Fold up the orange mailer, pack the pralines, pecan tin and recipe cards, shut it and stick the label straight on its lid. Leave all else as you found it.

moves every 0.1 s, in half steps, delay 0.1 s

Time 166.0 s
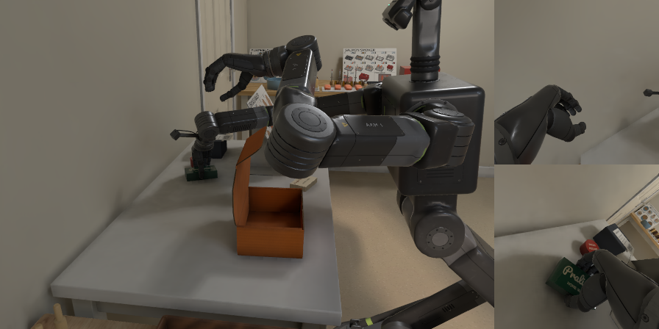C520 R458626576500600500471500596053t516513624i521581625m504581625r488581622l473589609e543572574 L485539485438577514575563482021t515472624i521435625m504435625r487434622l473433609e523545400

hold
R502484500l500501500
R502470500
R502448500
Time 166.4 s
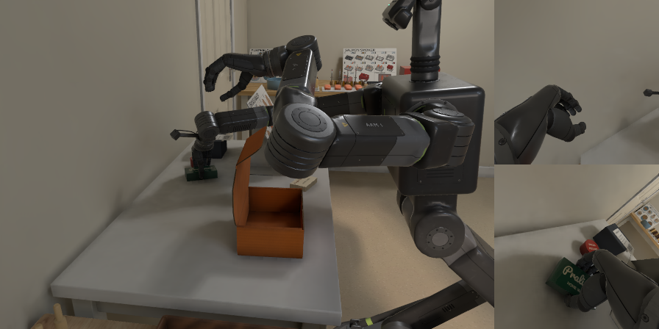C520 R458625576500600500471500596053t516513624i521581625m504581625r487581622l473588610e543571574 L485539485438577514575563482021t515472624i521435625m504435625r487434622l473433609e523545400

R502438500
R502452500
hold
R504496501
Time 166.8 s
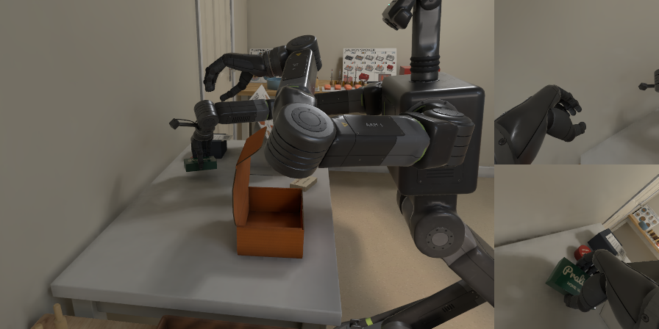C520 R458616576500600500471500596053t516513624i521581625m504581625r487581622l473588610e542568575 L485539485438577514575563482021t515472624i521435625m504435625r487434622l473433609e523545400

hold
Rt499521497
R508488489500490500500
R520474471500476498500e511490531
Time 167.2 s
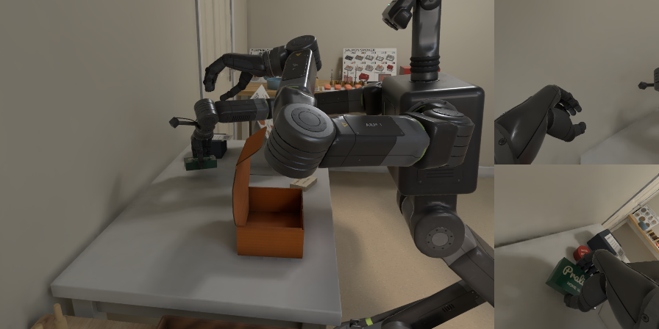C520 R458616576500600500470500596053t516513624i521581625m504581625r487581622l473588610e543568576 L485539485438577514575563482021t515472624i521435625m504435625r487434622l473433609e523545400

R531462454499464496500
R541456451501458496500
R547454450499456496500
R553454453499458496500
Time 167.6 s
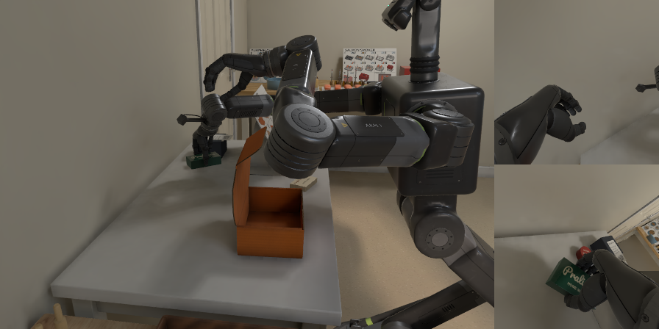C520 R464610568502600501449500586053t515513624i521581625m504581625r487581622l473588610e547566585 L485539485438577514575563482021t515472624i521435625m504435625r487434622l473433609e523545400

R559456454499458496500
R564456455499458496500
R570458458499458494500e529484542
R578458459499458494500e531482544
